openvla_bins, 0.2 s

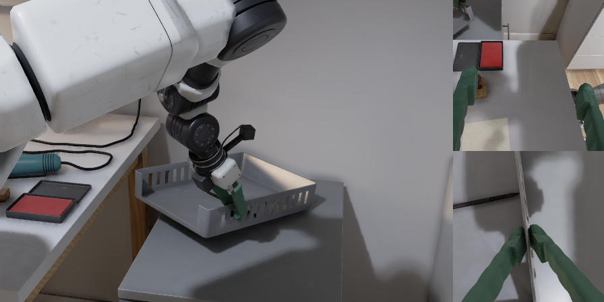R 22 122 1243, 33 66 67, 67 34 -66, 2. L -572 -66 1013, 77 64 -3, -37 40 -84, 124. Camera 705, 1 -91 -40

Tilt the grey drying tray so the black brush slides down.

133 113 126 118 123 138 0 128 128 128 128 128 128 255
